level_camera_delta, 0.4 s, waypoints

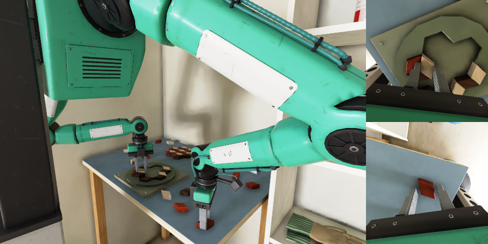R 70 424 543, 1 100 1, -33 1 -94, 42. L -193 407 867, 1 100 1, 96 -1 27, 28. Camera 452, 0 21 98, 100 0 0

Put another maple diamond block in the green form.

R500500500500501500463 L500500500500500500512
